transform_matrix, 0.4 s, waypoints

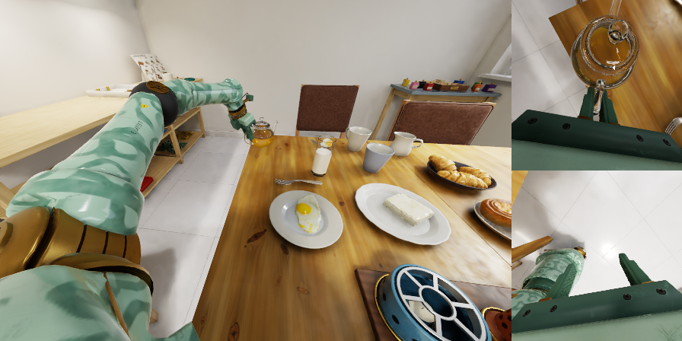R 358 -400 83, 0 1 -100, 12 -99 -1, 78. L 685 600 85, 41 0 -91, 0 -100 0, 10. Base. Head 48 36. Camera 240 66 406, 54 60 -59, 74 -67 0
right matrix: 0.993 0.119 0.005 0.358 0.119 -0.993 0.008 -0.400 0.006 -0.007 -1.000 0.083; gripper: 0.078
left matrix: 0.911 -0.001 0.412 0.685 -0.001 -1.000 0.001 0.600 0.412 -0.001 -0.911 0.085; gripper: 0.010
base: 0.000 0.000 0.000
head: 0.839 0.628

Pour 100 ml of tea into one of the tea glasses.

right matrix: 0.993 0.119 -0.004 0.357 0.119 -0.993 0.010 -0.400 -0.003 -0.010 -1.000 0.083
left matrix: 0.883 -0.203 0.424 0.652 -0.183 -0.979 -0.087 0.582 0.433 0.000 -0.902 0.094; gripper: 0.000
base: 0.000 0.000 -0.001
